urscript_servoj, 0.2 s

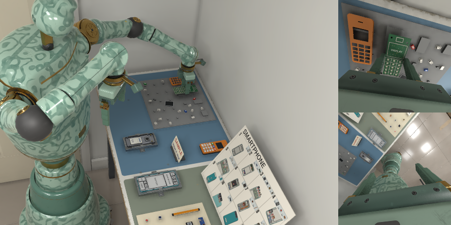R joints 138 36 -95 108 -92 123 -149, 348 -138 510, -1 0 -100, 0 -100 0, 110. L joints 43 67 -57 62 103 -79 48, 411 586 45, 1 0 -100, 56 -83 1, 51. Torso joints 392. Base. Camera 761 -1052 1465, -18 70 -69, 95 31 7
servoj([2.4085, 0.6276, -1.6557, 1.8825, -1.6144, 2.1445, -2.6014]) # right
rq_move(0) # right
servoj([0.7440, 1.1670, -0.9885, 1.0907, 1.8010, -1.3831, 0.8378]) # left
rq_move(136) # left
set_torso([0.392])
set_base([0.000, 0.000, 0.0000])

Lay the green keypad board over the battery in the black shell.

servoj([0.6966, 1.2743, -1.0095, 1.3947, 1.7766, -1.3706, 1.0590]) # left
rq_move(145) # left
set_base([0.000, 0.000, -0.0002])
